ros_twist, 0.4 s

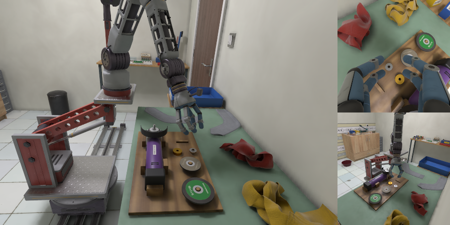R 641 -481 130, 35 -45 -82, -66 -74 13, 41, tips 19 -28 147, 18 28 147, -18 29 147, -18 -28 147. Camera 464 -1089 469, 11 91 -41, 99 -9 6

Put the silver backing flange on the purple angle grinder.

twist: {linear: {x: 0.033, y: -0.017, z: -0.097}, angular: {x: 0.08, y: -0.31, z: -0.37}}
gripper: {position: 0.041}
thumb: {thumb_x: 0.000, thumb_y: 0.000, thumb_z: 0.000}
index: {index_x: 0.000, index_y: 0.000, index_z: 0.000}
middle: {middle_x: 0.000, middle_y: 0.000, middle_z: 0.000}
ring: {ring_x: 0.000, ring_y: 0.000, ring_z: 0.000}
